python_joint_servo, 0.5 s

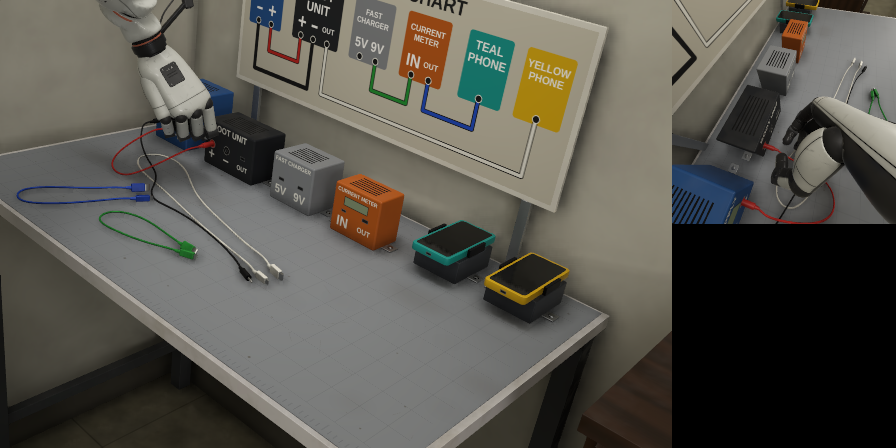R joints -48 37 82 -49 62 130, 621 477 94, 30 48 -82, 35 -86 -38, 7, tips 25 46 155, 25 88 157, 9 62 105, -14 57 94, -30 55 84. Torso joints 460. Base. Camera 128 -1012 674, 45 78 -44, 89 -44 14
arm.servo_j([-0.836, 0.638, 1.423, -0.848, 1.090, 2.274])
arm.gripper.move(0.007)
arm.move_thumb(0.025, 0.046, 0.155)
arm.move_index(0.025, 0.088, 0.157)
arm.move_middle(0.009, 0.062, 0.105)
arm.move_ring(-0.014, 0.057, 0.094)
arm.move_little(-0.030, 0.055, 0.084)
torso.move(0.460)
base.move(0.000, 0.000, 0.000)

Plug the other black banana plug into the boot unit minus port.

arm.servo_j([-0.839, 0.639, 1.423, -0.851, 1.092, 2.277])
arm.move_index(0.025, 0.087, 0.157)
arm.move_middle(0.009, 0.062, 0.106)
arm.move_ring(-0.014, 0.057, 0.093)
arm.move_little(-0.030, 0.056, 0.084)
base.move(-0.016, 0.018, 0.000)
